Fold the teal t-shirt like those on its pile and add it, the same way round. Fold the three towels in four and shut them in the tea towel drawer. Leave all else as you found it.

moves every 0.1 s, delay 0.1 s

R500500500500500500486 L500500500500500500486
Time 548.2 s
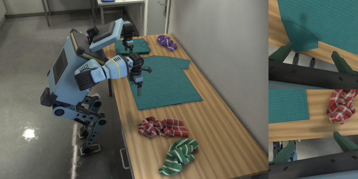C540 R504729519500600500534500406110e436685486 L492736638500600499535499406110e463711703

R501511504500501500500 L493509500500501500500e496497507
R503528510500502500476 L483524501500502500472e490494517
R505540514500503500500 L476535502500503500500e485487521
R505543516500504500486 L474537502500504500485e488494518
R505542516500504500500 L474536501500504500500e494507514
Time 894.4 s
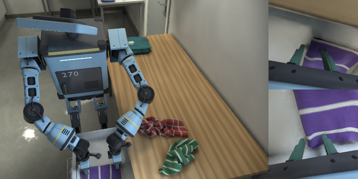C540 R431808428500600500521500402048e371712451 L474808437500600500522500402048e519712486

R500461502e487475485 L499460502
R500461503 L499461502501501500500
R500460500 L500461500
R500460498 L500460499
R500461499 L500460499
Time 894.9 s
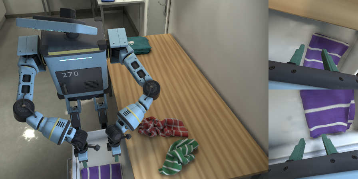C540 R431788428500600500521500402048e364700445 L474788438500600500521500402048e527702485

R500461498e494476492 L500460499
R501461498 L500461499
R501463498 L500463498
R500477499 L500478499
hold
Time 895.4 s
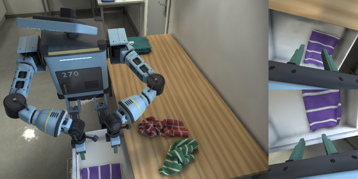C540 R431768427500600500521500402048e359689441 L474767437500600500521500402048e531691485

R500500500 L501500500
hold
hold
hold
L514487508
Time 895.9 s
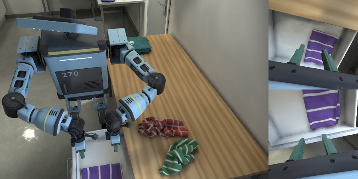C540 R431765427500600500521500402048e359688441 L475765437500600500521500402048e532690485

L529475515
L537472518
L538477519500500500497
L540482519500503500500
L542487518500505500500
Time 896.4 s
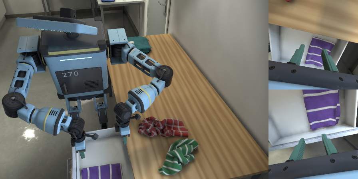C540 R431765427500600500521500402048e359688441 L489755443500600500521500402046e544684496

L545493518501506500500
L546496519501507500500e519490536
L546498519500507500500e517490537
L546498519500507500496
L546498519500507500500
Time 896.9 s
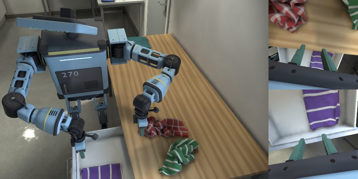C540 R431765427500600500521500402048e359688441 L514750452500600500509500400045e556679515

L547498518500506500500
L547499518500506500500
L547501517500507500500
L546504517500507500500
L547506516500507500497
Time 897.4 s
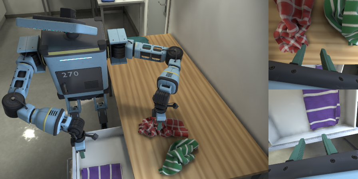C540 R431765427500600500521500402048e359688441 L539750461500600500497500400041e561676533

L547508515500507500500
L547509514500507500500
L547510514500507500500
L547510514500507499500
L547511514500507499500
